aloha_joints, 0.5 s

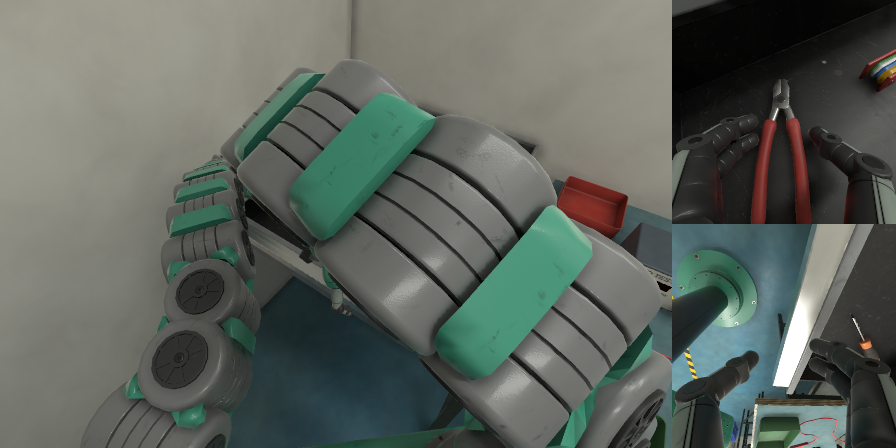R joints -24 6 -15 31 21 16 42, 411 -89 160, -5 -27 -96, 89 -45 8, 55, tips 0 -36 145, 12 36 146, -12 36 146. L joints -29 27 20 10 51 19 -26, 855 -36 27, 31 -69 -65, -95 -28 -15, 55, tips 0 37 145, 12 -36 146, -12 -36 147. Camera 29 -9 794, 68 -8 -73, -11 -99 0
[-0.511, 0.466, 0.348, 0.171, 0.895, 0.334, -0.462, 0.44, 0.000, 0.037, 0.145, 0.012, -0.036, 0.146, -0.012, -0.036, 0.147, -0.413, 0.107, -0.256, 0.542, 0.374, 0.282, 0.740, 0.44, 0.000, -0.036, 0.145, 0.012, 0.036, 0.146, -0.012, 0.036, 0.146]

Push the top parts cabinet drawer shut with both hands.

[-0.512, 0.466, 0.348, 0.172, 0.895, 0.334, -0.464, 0.44, 0.000, 0.037, 0.145, 0.012, -0.036, 0.146, -0.012, -0.036, 0.147, -0.533, 0.147, -0.192, 0.579, 0.536, 0.205, 0.902, 0.43, 0.000, -0.037, 0.145, 0.012, 0.035, 0.147, -0.012, 0.035, 0.146]
